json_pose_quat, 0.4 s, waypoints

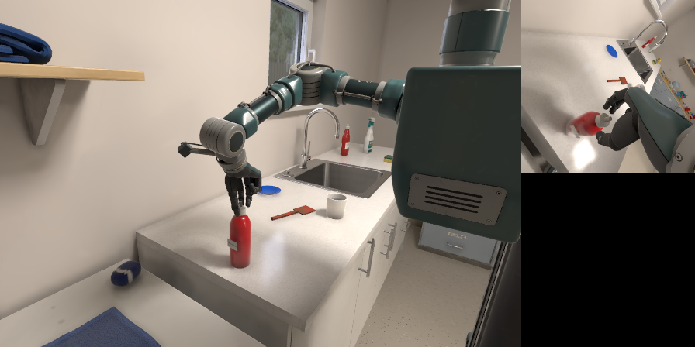R 464 24 1080, -10 -4 -99, 37 -93 0, 44, tips 15 17 124, 24 77 125, 6 76 125, -10 41 66, -21 39 59. Camera 40 544 1375, 55 -78 -29, -81 -58 3
{"arm": {"position": [0.464, 0.024, 1.080], "rotation": [0.009, 0.981, 0.186, -0.055], "gripper": 0.044, "thumb": [0.015, 0.017, 0.124], "index": [0.024, 0.077, 0.125], "middle": [0.006, 0.076, 0.125], "ring": [-0.010, 0.041, 0.066], "little": [-0.021, 0.039, 0.059]}}

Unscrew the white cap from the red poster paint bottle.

{"arm": {"position": [0.463, 0.025, 1.080], "rotation": [0.000, 0.998, 0.038, -0.055], "thumb": [0.015, 0.016, 0.124], "middle": [0.006, 0.077, 0.125], "ring": [-0.010, 0.041, 0.065]}}
